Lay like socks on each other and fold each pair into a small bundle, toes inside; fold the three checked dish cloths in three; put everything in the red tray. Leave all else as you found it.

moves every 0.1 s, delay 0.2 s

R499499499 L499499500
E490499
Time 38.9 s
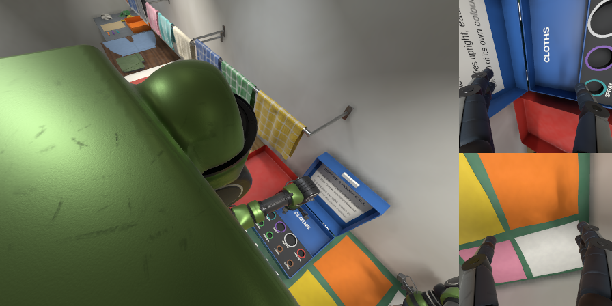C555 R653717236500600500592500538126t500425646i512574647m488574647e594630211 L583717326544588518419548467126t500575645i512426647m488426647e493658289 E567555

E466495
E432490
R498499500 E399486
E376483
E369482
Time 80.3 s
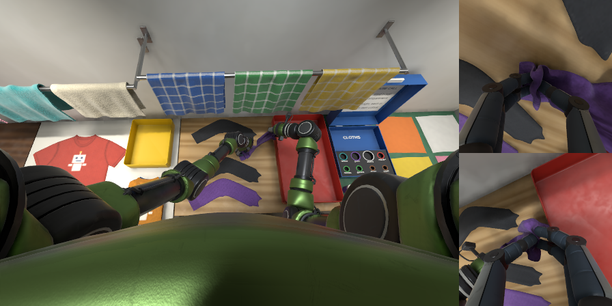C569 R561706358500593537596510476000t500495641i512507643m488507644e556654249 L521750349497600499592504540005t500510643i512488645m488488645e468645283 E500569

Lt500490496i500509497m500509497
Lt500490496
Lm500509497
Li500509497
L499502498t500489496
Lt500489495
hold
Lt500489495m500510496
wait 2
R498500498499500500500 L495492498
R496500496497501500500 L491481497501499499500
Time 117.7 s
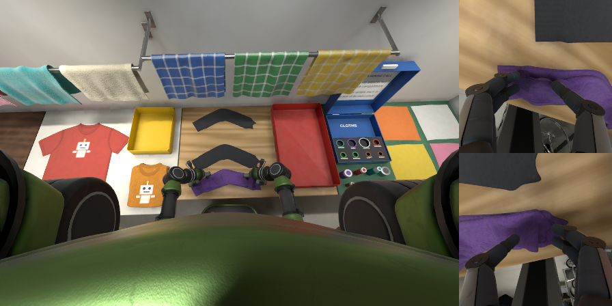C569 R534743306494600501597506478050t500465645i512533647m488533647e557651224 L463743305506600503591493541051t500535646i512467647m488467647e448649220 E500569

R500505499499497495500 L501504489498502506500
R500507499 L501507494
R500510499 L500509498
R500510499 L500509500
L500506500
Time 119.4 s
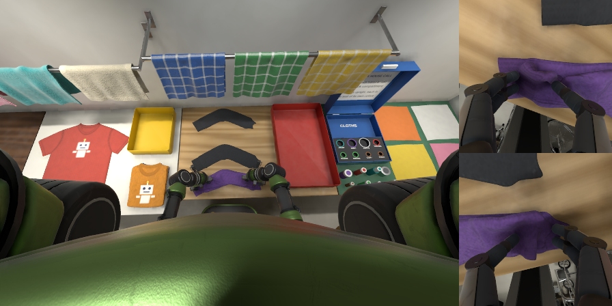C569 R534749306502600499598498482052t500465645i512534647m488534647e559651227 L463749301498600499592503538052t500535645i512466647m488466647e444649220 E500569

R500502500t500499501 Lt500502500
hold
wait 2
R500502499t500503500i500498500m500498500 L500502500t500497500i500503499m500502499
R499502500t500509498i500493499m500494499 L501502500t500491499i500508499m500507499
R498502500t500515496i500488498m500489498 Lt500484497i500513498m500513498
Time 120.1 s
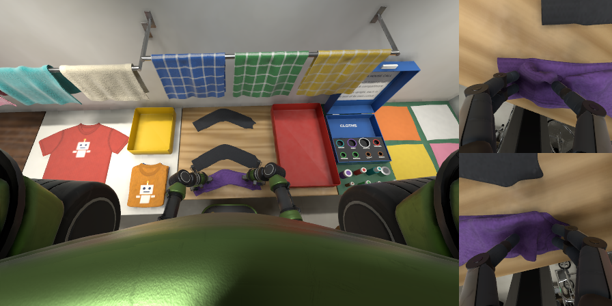C569 R534749306502600500598498482052t500465646i512534647m488534647e559652228 L463749301498600499592502538052t500535645i512466647m488466647e444649220 E500569

R498502500t500520495i500484497m500484497 L502502500t500481495i500515497m500515497
R498501500t500518495i500486497m500485497 L502502500t500483495i500514497m500514497
R498501500t500510498 L502502500t500490498m500509499
R498501500t500504500i500495500m500495500 L502501500t500497501i500504500m500504500
R498501499t500498502i500499501m500500501 L502501500t500502503i500500502m500500502
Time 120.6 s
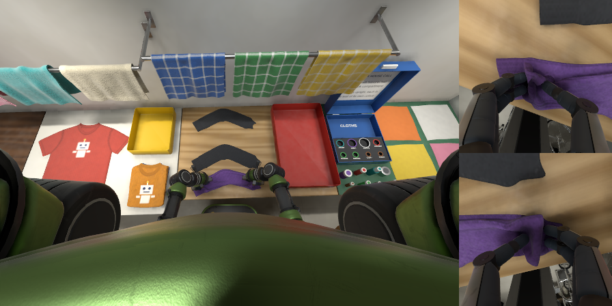C569 R533750306502600499598498482018t500484641i512519644m488519644e559652228 L464750301498600499592503538018t500517641i512481644m488481644e444650221 E500569

R497501499t500497503i500501502m500501502 L502501500t500503503
R497502500t500494503i500504502m500504502 L502502501t500506503i500496502m500496502
R497502500t500492503i500504502m500505502 L502502501t500508503i500496501
Rt500491503i500504502m500505502 L502503501t500509503i500495501m500496501
R498502500t500497502i500501501m500500501 L502503501t500504503i500500501m500500501
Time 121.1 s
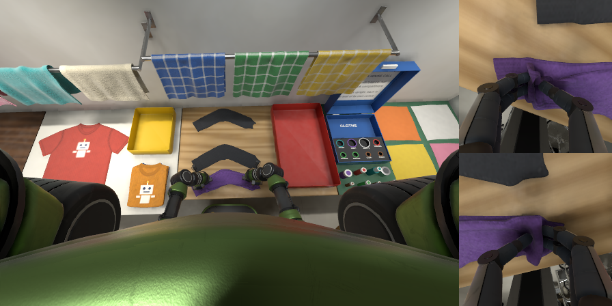C569 R532750306502600500598498482013t500486642i512517645m488516645e559652229 L465750301497600499592503538013t500514642i512484645m488483645e443650222 E500569

R498503500t500502500i500497499m500496499 L503502501t500500501i500503500m500503500
R497503500t500509498i500492498m500491497 Lt500494499i500508498m500508498
R497502500t500514494i500487496m500487495 L503502501t500489496i500513496m500513496
Rt500513495m500488496 Lt500488495i500513496m500513496
R498501500t500509496i500491497m500491497 L502502500t500490496i500511497m500510497
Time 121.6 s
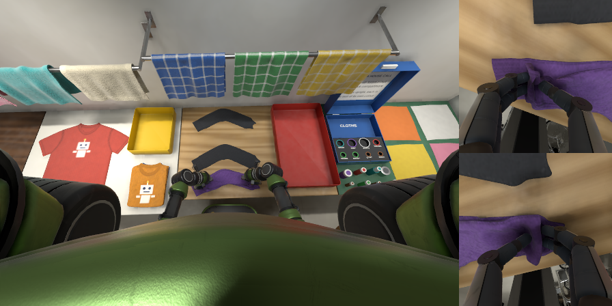C569 R531750307502600500598498482013t500486643i512516645m488516645e559652229 L466750302497600499592503538012t500512643i512484646m488483646e443650222 E500569

R498501500t500508497 L502502500t500491496m500509497
R497501500i500492498m500492498 L502502500t500491496i500510496
R497502500 L502502501m500509497
R497502500t500508497 L502502501
R497502500t500509497m500492497 L503502501
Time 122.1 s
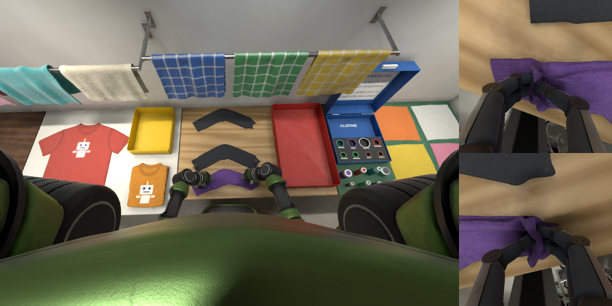C569 R530750306502600500598498482000t500493641i512510643m488510644e560652230 L467750302497600499592503538001t500508641i512490644m488490644e442650223 E500569

Ri500492498m500491497 L503502501t500491497
R498502500t500509496i500491497
Rt500509496
Rm500490496 Lt500490496
Li500510496m500510496
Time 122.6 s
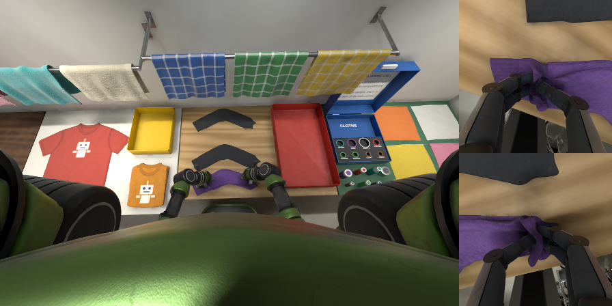C569 R529750307502600500598498482000t500494641i512510644m488510644e560652230 L468750303497600499592503538000t500507641i512490644m488489644e442650223 E500569

hold
Li500511496
L500503500
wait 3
R499496500
R498492500
R497488500t500510496i500490497
R496486500
R494485501500499500500m500490496
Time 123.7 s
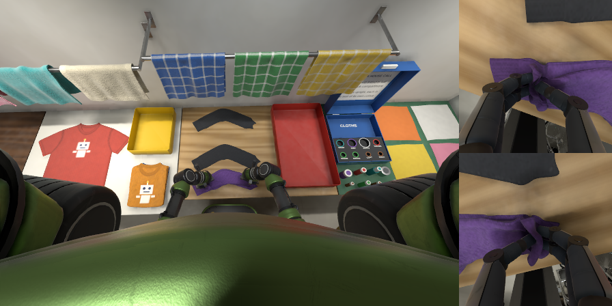C569 R529749307502600500598498482000t500493642i512510644m488509644e560652230 L468750303497600499592503538000t500507641i512489645m488489645e442650223 E500569

R492484501500498501500t500511495i500490496
R490484502500497501500m500489496
R489485503500497502500i500489496
R489485503500497501500
R489486503500497502500t500512494
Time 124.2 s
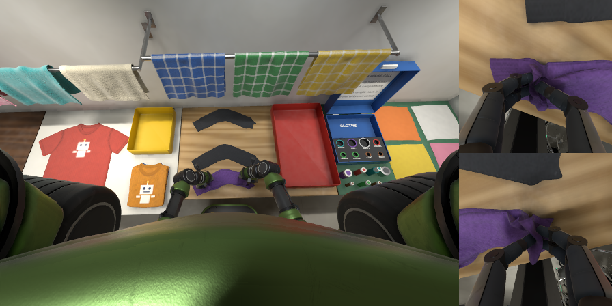C569 R526742307502600500599498484000t500494642i512509645m488509645e561651228 L468750303497600499592503538000t500507641i512489645m488489645e442650223 E500569

R487488503500497501500m500489495
R485492503500497501500
R483494503500497500500i500489495
R483495503500497500500
R484495502
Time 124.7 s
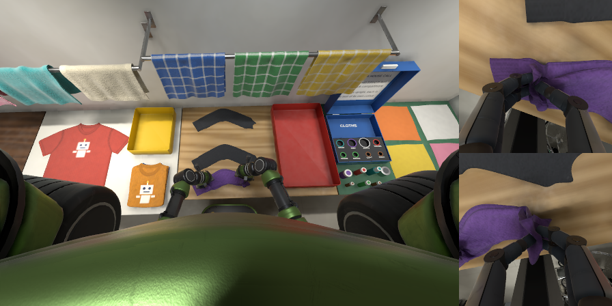C569 R520737309500600500599500489000t500493642i512509645m488509645e562652229 L468750303497600499592503538000t500507641i512489645m488489645e442650223 E500569

R485495502500498500500
R489496502
hold
R498499500500499501500
hold
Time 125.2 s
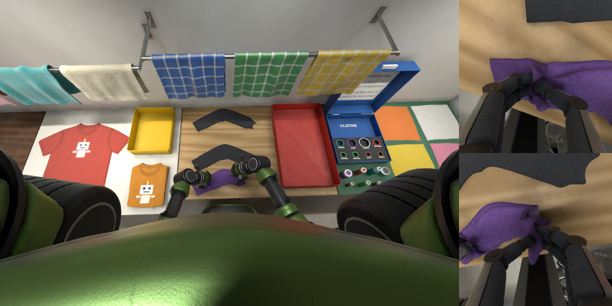C569 R514735310500600500600500492000t500493642i512509645m488509645e563652233 L468750303497600499592503538000t500507641i512489645m488489645e442650223 E500569

hold
R500500500500500500500
hold
R495502501500499500500
R490503502500498500500
R486504502
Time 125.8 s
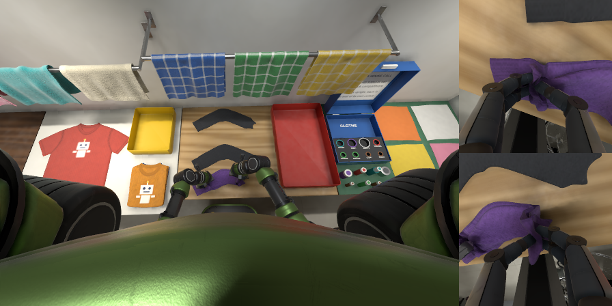C569 R514735310500600500600500493000t500493642i512509645m488509645e563652233 L468750303497600499592503538000t500507641i512489645m488489645e442650223 E500569

R485504503500498499500
R485504502500497500500
R485504502500497500500
R487507502
R489510502500498500500
